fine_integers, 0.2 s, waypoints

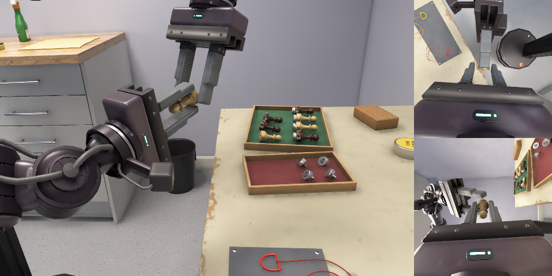R 442 285 193, -14 98 16, -2 15 -99, 26. L 441 298 200, 6 -42 -90, -99 -14 0, 38. Camera 803 -10 350, -67 61 -43, 69 72 -5
44200,28519,19327,-14124,-1008,1149,2570,44113,29841,19994,21202,-18484,4808,3770

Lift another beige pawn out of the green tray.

44196,28523,19324,-14123,-1005,1135,0,43859,32370,20491,21373,-18302,4841,3770
